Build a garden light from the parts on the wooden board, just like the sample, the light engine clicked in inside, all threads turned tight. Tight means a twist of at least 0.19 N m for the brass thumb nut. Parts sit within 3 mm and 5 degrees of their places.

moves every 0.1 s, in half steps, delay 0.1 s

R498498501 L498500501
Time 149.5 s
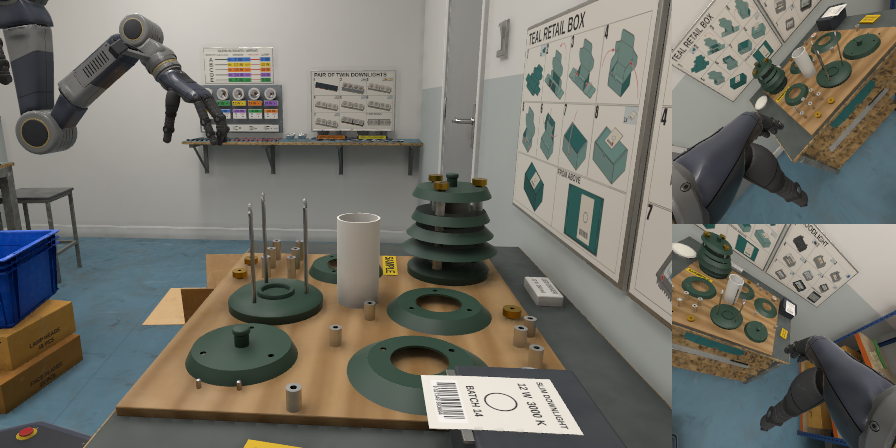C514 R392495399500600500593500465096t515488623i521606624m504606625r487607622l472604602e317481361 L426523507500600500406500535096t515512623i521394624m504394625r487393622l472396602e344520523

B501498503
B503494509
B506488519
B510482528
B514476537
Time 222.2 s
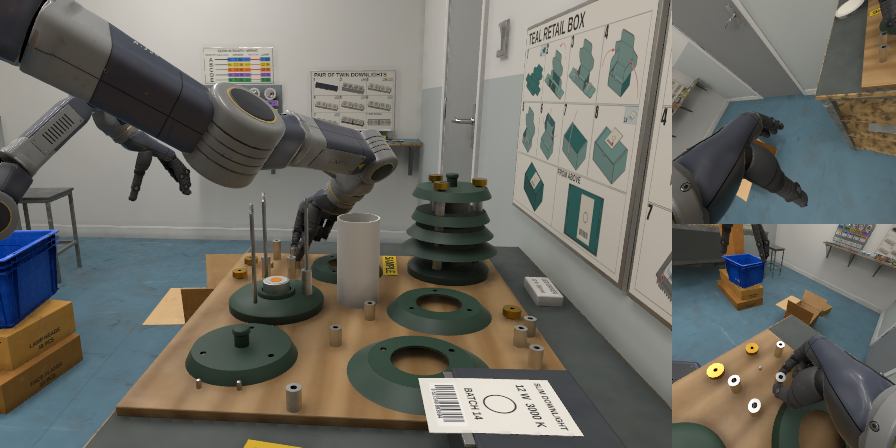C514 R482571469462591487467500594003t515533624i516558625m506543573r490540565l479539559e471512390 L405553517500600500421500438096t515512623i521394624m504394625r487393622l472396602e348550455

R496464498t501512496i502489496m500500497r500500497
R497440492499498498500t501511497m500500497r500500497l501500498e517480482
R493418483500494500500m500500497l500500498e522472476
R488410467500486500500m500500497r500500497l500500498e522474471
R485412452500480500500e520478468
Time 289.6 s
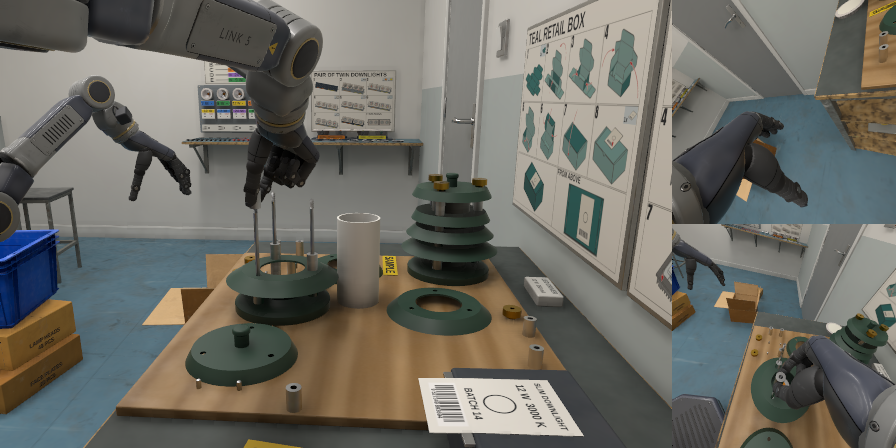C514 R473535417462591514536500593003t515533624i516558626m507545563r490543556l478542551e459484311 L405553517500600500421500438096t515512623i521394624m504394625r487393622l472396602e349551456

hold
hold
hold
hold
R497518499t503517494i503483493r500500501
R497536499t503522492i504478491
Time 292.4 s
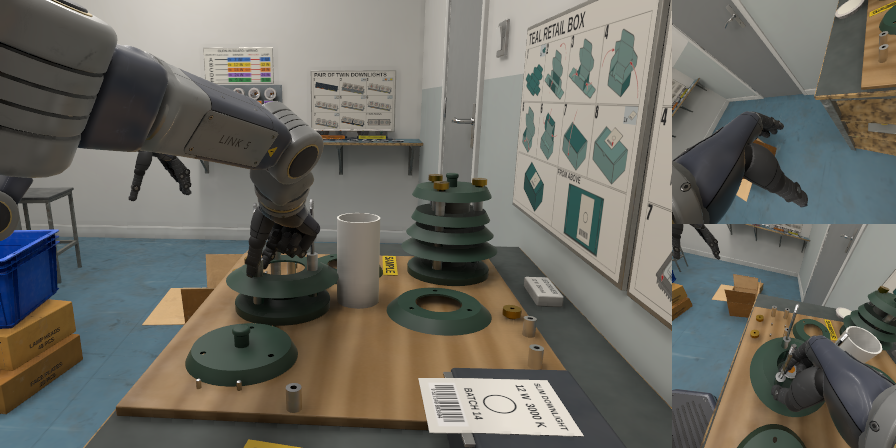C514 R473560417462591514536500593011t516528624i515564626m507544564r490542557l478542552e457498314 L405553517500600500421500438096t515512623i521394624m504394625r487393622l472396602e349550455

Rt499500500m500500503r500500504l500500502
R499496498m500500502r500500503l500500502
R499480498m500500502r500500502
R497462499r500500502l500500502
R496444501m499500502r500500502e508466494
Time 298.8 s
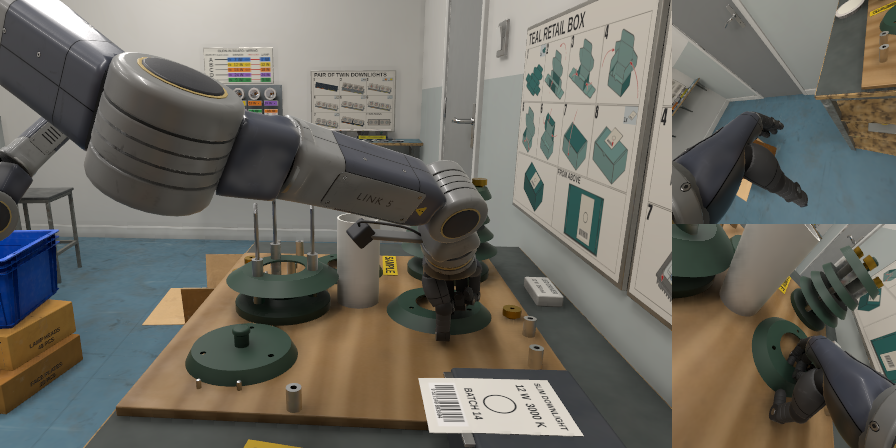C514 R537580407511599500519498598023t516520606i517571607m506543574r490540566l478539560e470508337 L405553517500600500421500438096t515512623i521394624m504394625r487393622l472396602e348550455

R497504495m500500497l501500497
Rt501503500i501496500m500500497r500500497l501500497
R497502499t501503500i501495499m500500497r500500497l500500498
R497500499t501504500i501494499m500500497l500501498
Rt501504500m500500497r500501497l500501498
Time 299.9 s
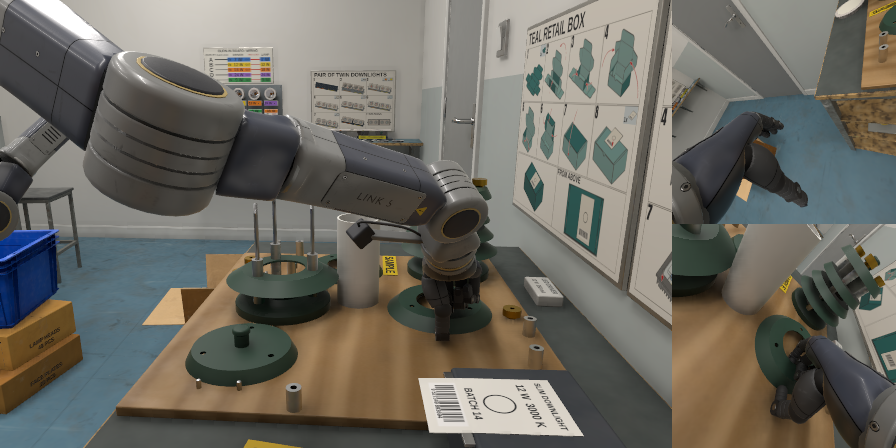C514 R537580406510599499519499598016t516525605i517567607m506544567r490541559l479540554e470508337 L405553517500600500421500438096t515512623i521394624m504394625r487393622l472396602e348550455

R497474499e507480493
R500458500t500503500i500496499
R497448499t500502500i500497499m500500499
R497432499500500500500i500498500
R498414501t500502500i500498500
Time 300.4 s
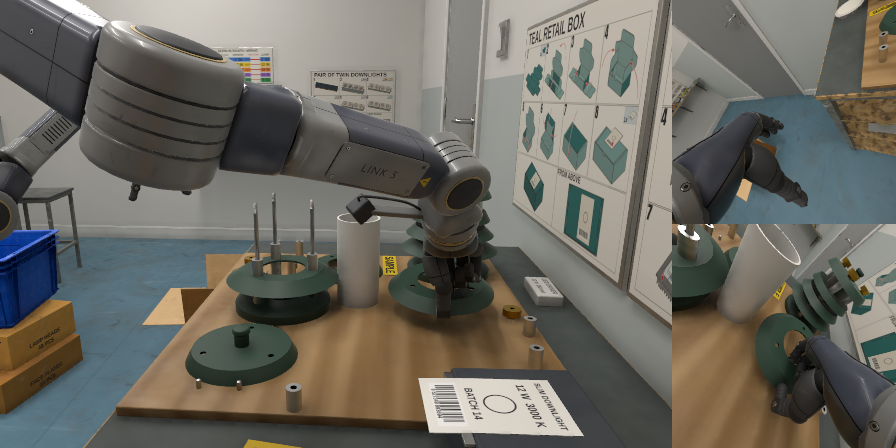C514 R537571406510599499519499598012t517527606i518564607m506544567r490541559l479540554e471503334 L405553517500600500421500438096t515512623i521394624m504394625r487393622l472396602e348550455

R498402501m500500501r500500501l500500501e511446483
R497398499e512442485
R488400501500498500500m500499502r500500502l500500502e506444484
R474404505500494500500i500499500m500499502
R451418506500490500500t500499500m500500503r500500502l501499502
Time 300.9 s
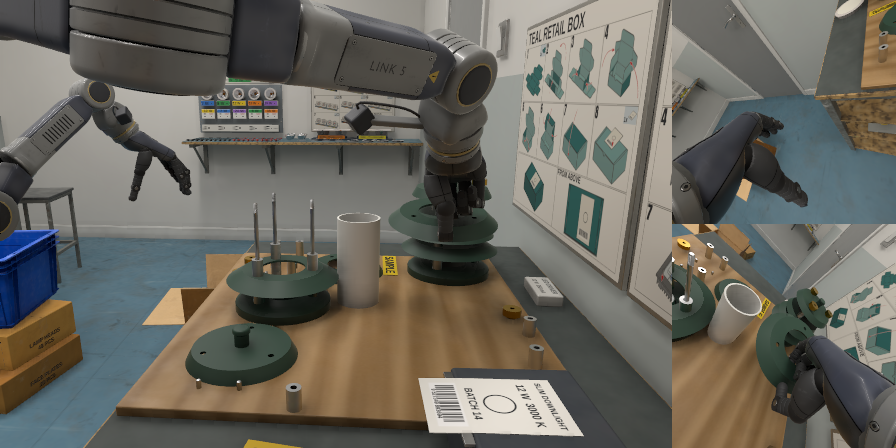C514 R536545406511599499518499598010t517529606i518564608m506544568r490541561l478540555e472489328 L405553517500600500421500438096t515512623i521394624m504394625r487393622l472396602e348550455

R425442509501484502500
R408458510501480502500m500500502r500500502e479482468
R402468512500478500500l500500501e476486468
R402474512500476500500m500500501e481486474
R402474512501476502500m500500501
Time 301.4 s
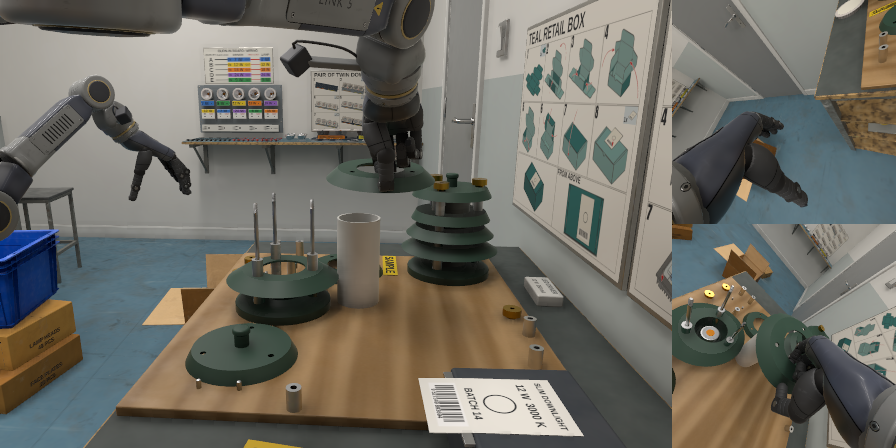C514 R514531409511599501501499600010t517528606i518564608m506543571r490541564l479539557e467482320 L405553517500600500421500438096t515512623i521394624m504394625r487393622l472396602e348550455

R400476511501478502500
R398480512501478502500r500500501e482492481
R411500511500480500500l500500501
R432534509500484500500
R457552507501490502500m500500501
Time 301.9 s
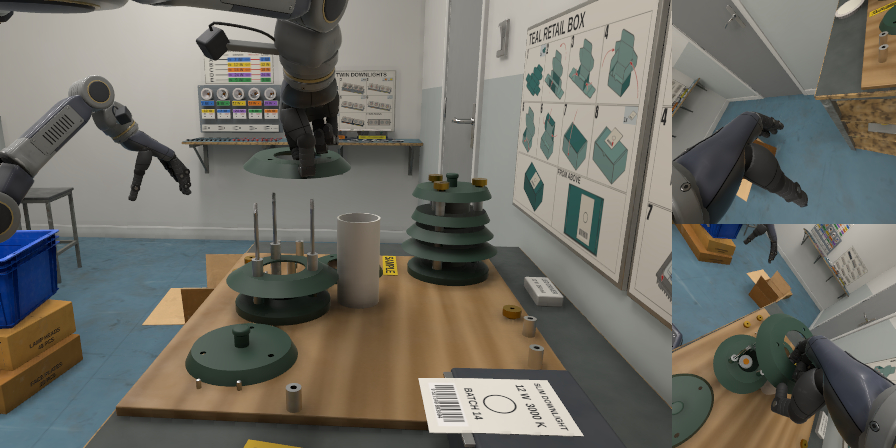C514 R488529411511599503481500598010t517528606i518564608m506543572r490541564l479539558e462480314 L405553517500600500421500438096t515512623i521394624m504394625r487393622l472396602e349551456

R482548502
R494532499e497512499
R499512498e499504503
R497502499e500500500
Re501502502
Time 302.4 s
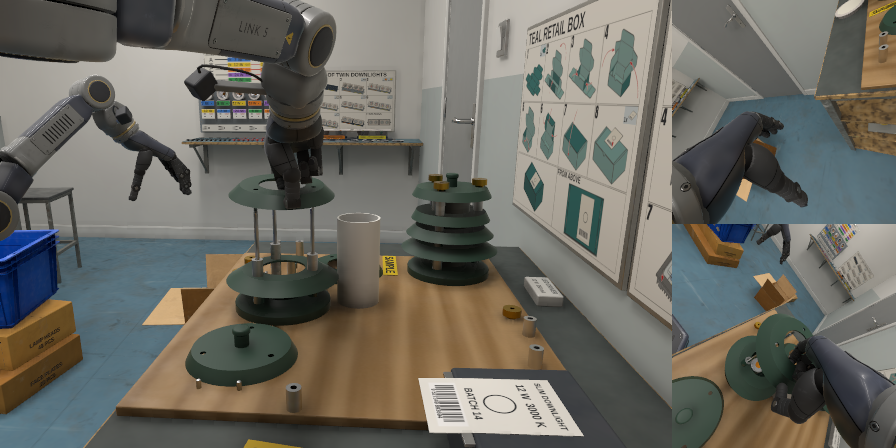C514 R485538412510599503478499597010t517528606i518564608m506543573r490541565l478539559e461485314 L405552517500600500421500438096t515512623i521394624m504394625r487393622l472396602e349550455

hold
hold
hold
R498502501500496500500
R498508501500494500500
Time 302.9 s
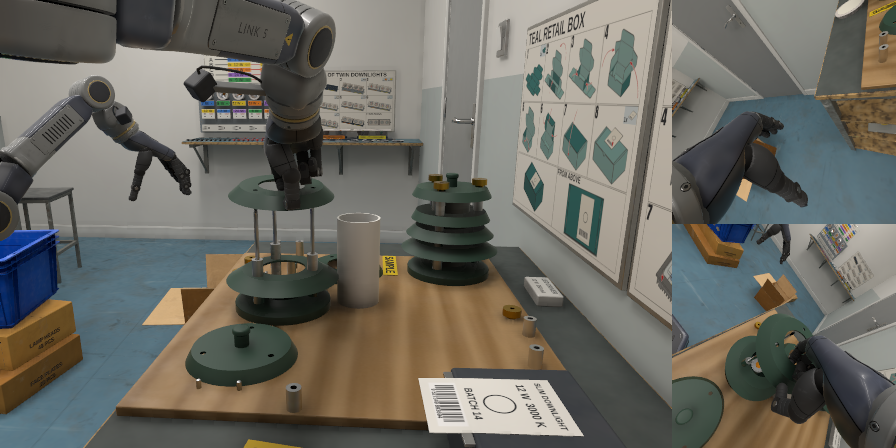C514 R485539412510599503477499597010t517528606i518564608m506543573r490541565l478539559e461486314 L405553517500600500421500438096t515512623i521394624m504394625r487393622l472396602e349550455

R498510501500494500500
R498508501500494500500
hold
hold
hold
R496498501502498499500
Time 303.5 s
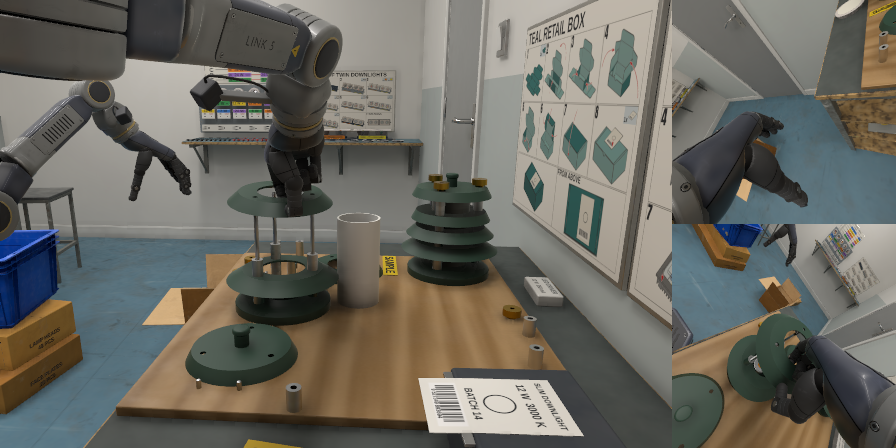C514 R485541412510599503473499596010t517528606i518564608m506543573r490541565l478539559e462488315 L405553517500600500421500438096t515512623i521394624m504394625r487393622l472396602e349550455

R496498501502496499500
hold
hold
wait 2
R498502501
R498506501
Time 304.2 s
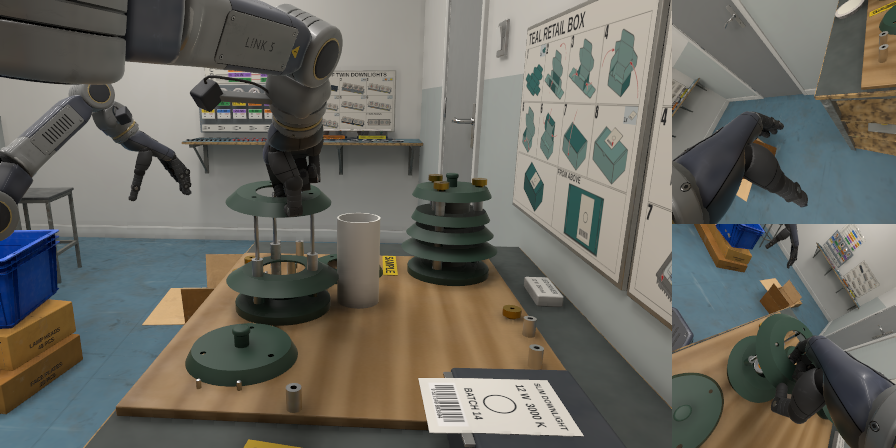C514 R485541413510599504471499596010t517528606i518564608m506543573r490541565l478539559e462488315 L405553517500600500421500438096t515512623i521394624m504394625r487393622l472396602e349550455

R497506499
R497506499
R497506499
R497508499
R497508499
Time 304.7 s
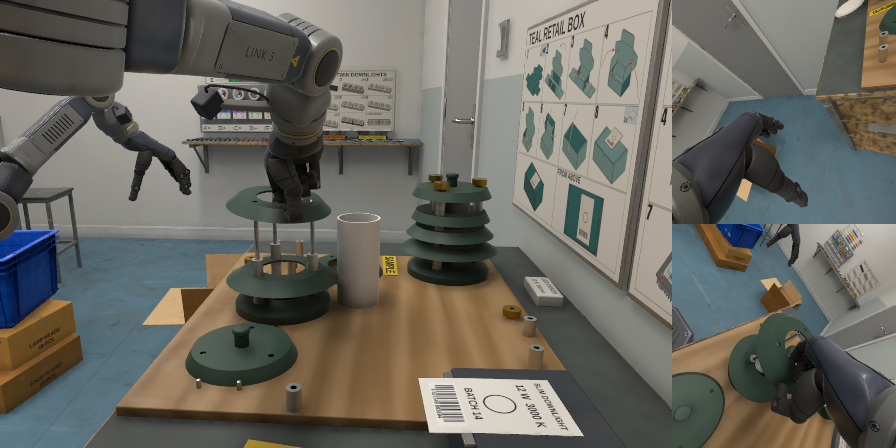C514 R485543413510599504471499596010t517528606i518564608m506543573r490541565l478539559e462489315 L405553517500600500421500438096t515512623i521394624m504394625r487393622l472396602e349550455

R497506499
R497506499
hold
R498500501
hold
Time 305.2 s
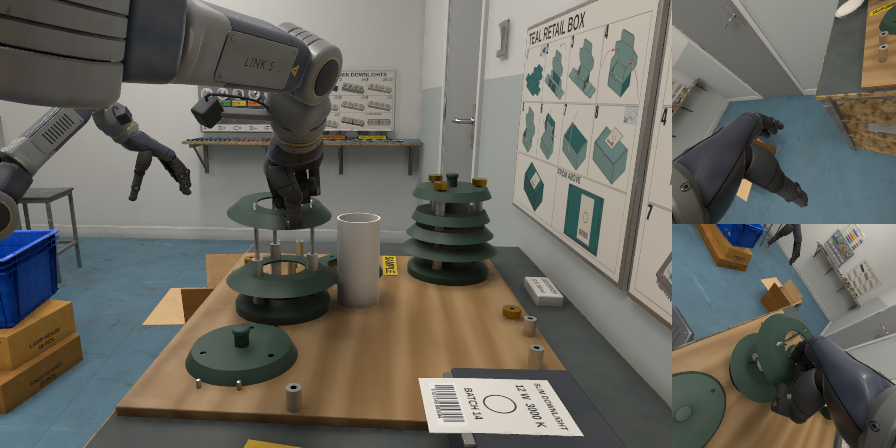C514 R485545413510599504471499596010t517528606i518564608m506543573r490541565l478539559e461491315 L405553517500600500421500438096t515512623i521394624m504394625r487393622l472396602e349550455

hold
hold
R497520499e500502500
R496542498
R497554499
R499558498i500499499
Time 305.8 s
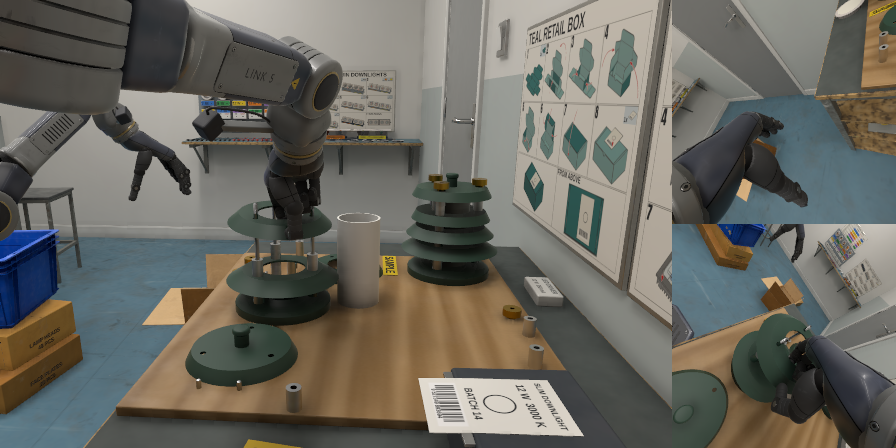C514 R485550413510599504471499596010t517528606i518564608m506543573r490541565l478539559e461492315 L405553517500600500421500438096t515512623i521394624m504394625r487393622l472396602e349550455

R499554498
R497544499
R497524499
hold
hold
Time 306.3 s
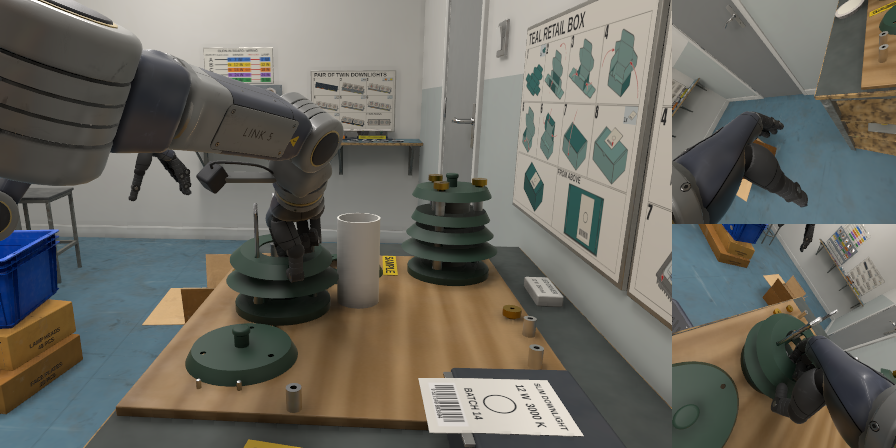C514 R485563413510599504471499596010t517528606i518564608m506543572r490541565l478539559e459500317 L405553517500600500421500438096t515512623i521394624m504394625r487393622l472396602e348550455

hold
Rt500496503i499504502
Rt497490506i498512505m500501501r500499501
Rt498486506i497518506m500501502l500500501
Rt499487505i498515505
R497502499t500491503m500500502
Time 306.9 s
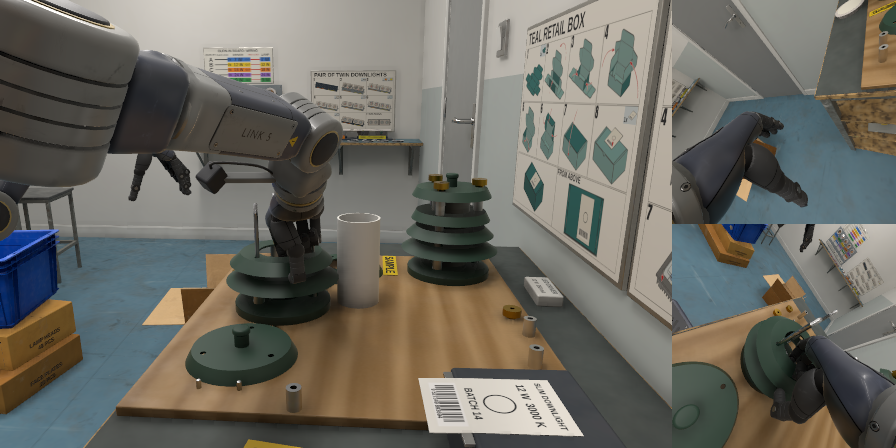C514 R485563412510599505471498596025t515519611i516575613m506544573r491540565l478539559e459500317 L405553517500600500421500438096t515512623i521394624m504394625r487393622l472396602e348550455

R497498499
R497480499t499499501m500500502e507484500
R497458499t500501500e511470498
R497436499t500501500e510460493
R497426499m500500499
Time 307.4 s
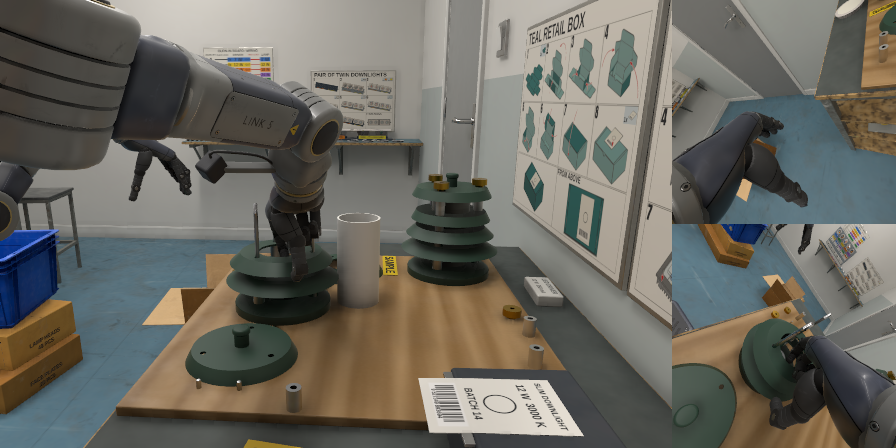C514 R485558412510599504471499596038t515510614i515583615m506543575r491540566l478539560e460497316 L405553517500600500421500438096t515512623i521394624m504394625r487393622l472396602e349550455

R498436501
R498454501
R497476499
R497492499
hold
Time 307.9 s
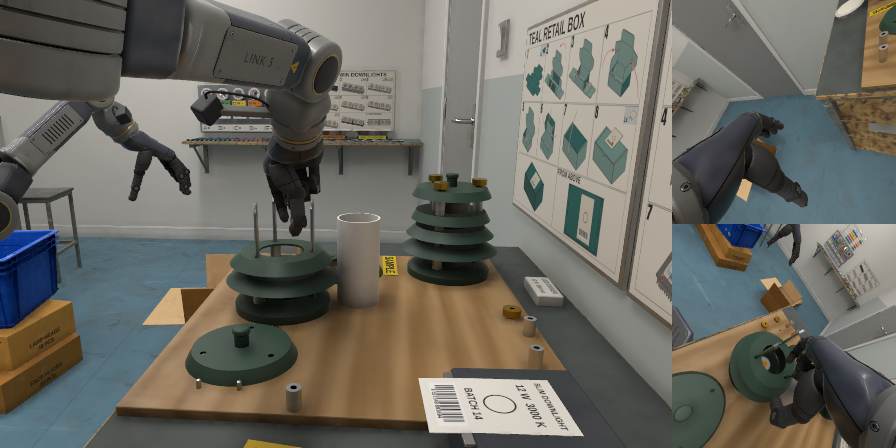C514 R485544412510599504471499596037t515511614i515583615m506543574r491540566l478539560e461490315 L405553517500600500421500438096t515512623i521394624m504394625r487393622l472396602e349550455

hold
Rt500499500i500501501
Rt501495505i500506506
Rt503487509i500514509
Rt501482508i500515507
Rt498483503i501511503
Rt499490500i501508500
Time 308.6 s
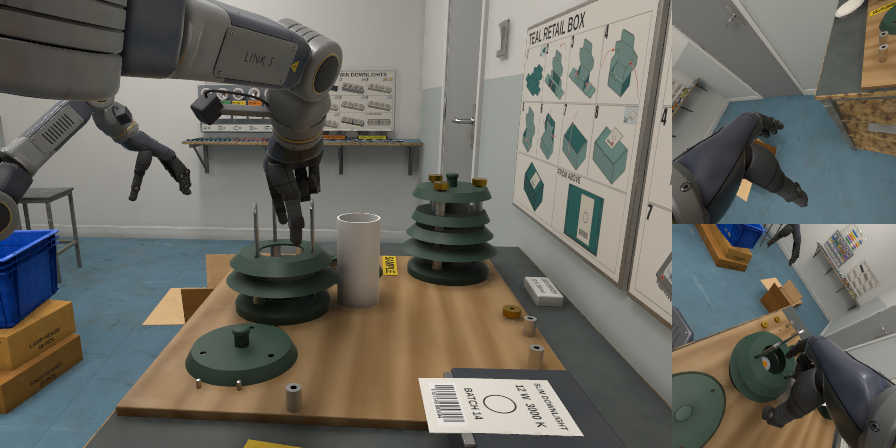C514 R485544412510599504471499596061t517495623i514599624m506543574r491540566l478539560e461490315 L405553517500600500421500438096t515512623i521394624m504394625r487393622l472396602e349550455

Rt499495499
hold
Rt500499500
hold
hold
